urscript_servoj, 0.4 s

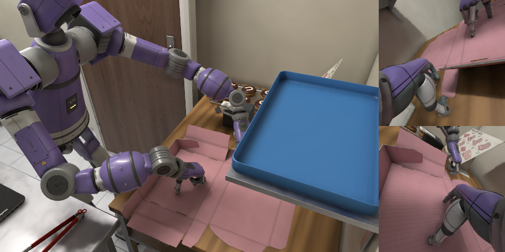R joints 55 15 -47 83 45 -61 -18, 507 29 13, 1 1 -100, 53 85 2, 66, tips 16 -10 122, 15 98 126, 6 44 74, -10 40 66. L joints 77 38 -71 42 118 -47 -75, 603 270 -1, 7 -7 -100, -60 79 -10, 30, tips 15 -16 107, 16 -78 107, 6 -44 75, -10 -40 66. Torso joints 469. Base. Camera 847 -561 818, -39 68 -62, 88 47 -4
servoj([0.9637, 0.2612, -0.8191, 1.4498, 0.7818, -1.0623, -0.3142]) # right
rq_move(79) # right
set_thumb([0.016, -0.010, 0.122]) # right
set_index([0.015, 0.098, 0.126]) # right
set_middle([0.006, 0.044, 0.074]) # right
set_ring([-0.010, 0.040, 0.066]) # right
servoj([1.3404, 0.6582, -1.2357, 0.7368, 2.0660, -0.8193, -1.3085]) # left
rq_move(176) # left
set_thumb([0.015, -0.016, 0.107]) # left
set_index([0.016, -0.078, 0.107]) # left
set_middle([0.006, -0.044, 0.075]) # left
set_ring([-0.010, -0.040, 0.066]) # left
set_torso([0.469])
set_base([0.000, 0.000, 0.0000])

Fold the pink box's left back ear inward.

servoj([0.9609, 0.2584, -0.8248, 1.4336, 0.7751, -1.0623, -0.3140]) # right
rq_move(119) # right
set_thumb([0.018, -0.009, 0.123]) # right
set_index([0.016, 0.092, 0.126]) # right
servoj([1.3476, 0.6692, -1.2527, 0.7801, 2.0613, -0.8018, -1.2747]) # left
rq_move(178) # left
set_thumb([0.016, -0.016, 0.107]) # left
set_middle([0.006, -0.044, 0.074]) # left
set_ring([-0.010, -0.040, 0.065]) # left
set_torso([0.468])
set_base([0.000, 0.000, 0.0002])
